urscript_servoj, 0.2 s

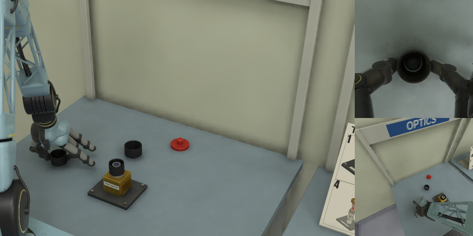R joints -32 29 -4 131 -7 1 99, 565 264 36, 31 13 -94, 46 -89 3, 47, tips 0 -37 176, 30 106 171, 0 34 178, -30 110 169. Torso joints 511. Base. Camera -512 -730 1063, 75 39 -53, 47 -88 2
servoj([-0.5633, 0.5098, -0.0730, 2.2858, -0.1300, 0.0121, 1.7259])
rq_move(176)
set_thumb([0.000, -0.037, 0.176])
set_index([0.030, 0.106, 0.171])
set_middle([0.000, 0.034, 0.178])
set_ring([-0.030, 0.110, 0.169])
set_torso([0.511])
set_base([0.000, 0.000, 0.0000])

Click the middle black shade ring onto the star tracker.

servoj([-0.5607, 0.4906, -0.0704, 2.2873, -0.1292, 0.0293, 1.7233])
rq_move(202)
set_thumb([0.000, -0.028, 0.174])
set_index([0.030, 0.109, 0.170])
set_middle([0.000, 0.020, 0.175])
set_ring([-0.030, 0.105, 0.172])
set_base([0.000, 0.000, -0.0002])
